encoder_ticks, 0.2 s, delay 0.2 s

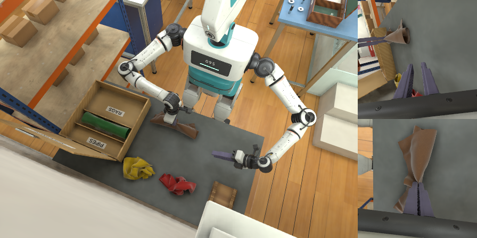R joints 78 29 -81 110 -99 97 -13, 398 -82 871, 0 0 -100, 100 6 0, 2. L joints 42 63 -53 89 -52 65 -172, 463 202 863, 5 -85 -53, -4 53 -85, 20. Torso joints 327. Base. Camera 798 172 1983, -36 -20 -91, -44 90 -2
2937,2374,1130,3301,923,3149,1897,2,2531,2760,1444,3063,1457,2793,85,20,327,0,0,2048

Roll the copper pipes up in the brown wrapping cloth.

2933,2375,1128,3300,920,3146,1895,0,2539,2768,1435,3087,1444,2775,141,60,327,0,0,2048
